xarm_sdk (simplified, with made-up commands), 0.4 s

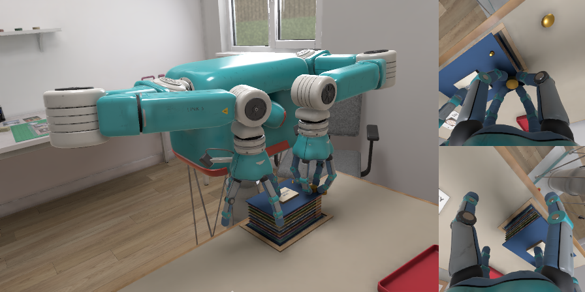R 347 -266 950, 0 0 -100, -1 100 0, 126, tips 0 -73 123, 72 0 123, 0 73 122, -72 0 123. L 375 -110 948, 1 0 -100, -25 97 0, 23, tips 0 19 123, 19 0 123, 0 -18 123, -19 0 123. Base. Camera 780 -653 1308, -76 55 -36, 61 79 -8
right.set_servo_cartesian([347.0, -266.4, 949.7, 179.9, 0.2, -179.4])
right.set_gripper_position(850)
right.move_thumb(0.0, -72.8, 123.1)
right.move_index(72.4, 0.0, 123.3)
right.move_middle(0.0, 72.8, 122.4)
right.move_ring(-72.4, 0.0, 123.3)
left.set_servo_cartesian([375.4, -109.8, 947.7, -179.9, 0.7, -165.6])
left.set_gripper_position(157)
left.move_thumb(0.0, 18.6, 122.8)
left.move_index(18.6, 0.0, 123.0)
left.move_middle(0.0, -18.1, 123.3)
left.move_ring(-18.6, 0.0, 122.7)
base.move(0.0, 0.0, 0.0)

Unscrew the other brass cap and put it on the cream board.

right.set_servo_cartesian([347.1, -266.1, 948.8, 180.2, 0.1, -179.3])
right.set_gripper_position(847)
right.move_thumb(0.0, -72.5, 123.2)
right.move_middle(0.0, 73.5, 122.7)
left.set_servo_cartesian([375.5, -109.7, 947.1, -179.9, 0.6, -149.4])
left.set_gripper_position(13)
left.move_thumb(0.0, 10.7, 119.5)
left.move_index(6.7, 0.0, 118.2)
left.move_middle(0.0, -5.5, 117.5)
left.move_ring(-7.4, 0.0, 118.0)
base.move(0.2, 0.0, 0.0)
